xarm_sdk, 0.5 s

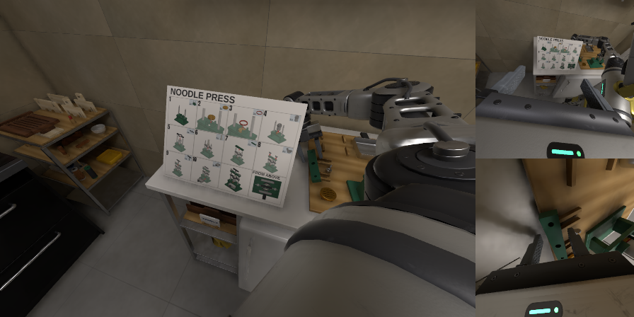R 271 -575 34, -58 -1 -82, -70 -52 49, 50. L 356 214 558, 25 -83 -49, -96 -29 0, 110. Base. Head -42 43. Camera 102 -55 466, 54 -49 -68, -67 -74 0
right.set_servo_cartesian([270.7, -574.6, 33.8, 148.9, 17.2, -63.2])
right.set_gripper_position(384)
left.set_servo_cartesian([356.2, 214.5, 557.7, 179.8, -60.4, -72.7])
left.set_gripper_position(850)
base.move(0.0, 0.0, 0.0)
head.move(-41.9, 42.9)

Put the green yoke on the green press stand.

right.set_servo_cartesian([270.7, -574.8, 33.5, 149.2, 17.4, -63.1])
right.set_gripper_position(35)
left.set_servo_cartesian([356.3, 214.6, 557.6, 179.8, -60.4, -72.7])
base.move(-0.3, 0.0, 0.0)
